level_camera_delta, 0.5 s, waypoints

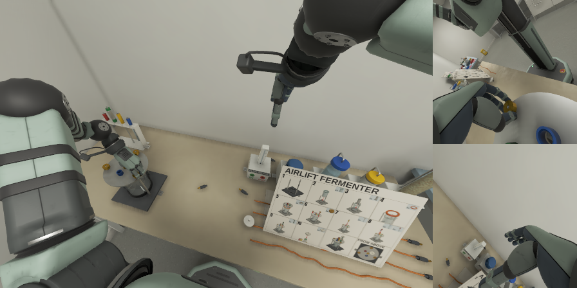R 134 205 300, 0 100 0, 27 0 96, 81, tips 13 -10 103, 18 89 104, 3 90 105, -11 90 102. L -313 524 327, 0 100 0, -86 0 51, 13, tips 13 -26 103, 18 -56 105, 0 -49 104, -8 -36 47. Base. Camera 718, 0 73 68, 100 0 0

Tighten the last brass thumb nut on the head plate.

R502500500500500500500 L501500501500512500487t504457473i498529486m504519489r500500500 B500500500
